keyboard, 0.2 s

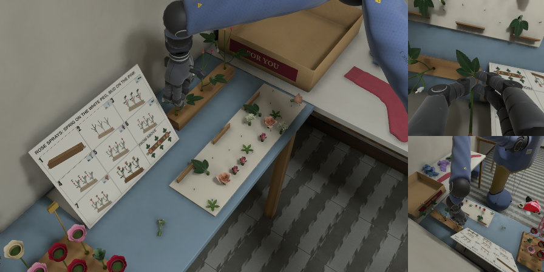R -78 1030 971, -3 100 3, -49 2 -87, 0, tips 0 -11 176, 15 10 178, -15 7 178. Base. Camera 1183, 0 78 62, 100 0 0

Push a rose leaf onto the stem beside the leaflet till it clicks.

> f4
